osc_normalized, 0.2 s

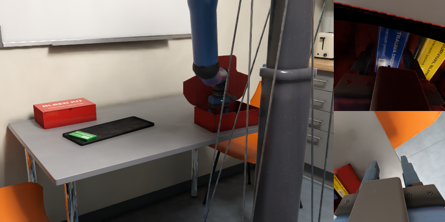R 453 -411 876, 26 -4 -97, -16 -99 0, 50. L 392 -65 753, 7 0 -100, 5 -100 0, 68. Base. Camera -1013 835 1265, 88 -40 -27, -41 -91 0

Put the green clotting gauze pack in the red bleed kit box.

[0.000, 0.000, 0.000, 0.000, 0.000, 0.000, -0.06, 0.001, 0.003, 0.289, 0.000, 0.000, 0.000, -0.39, 0.000, 0.000, 0.000]
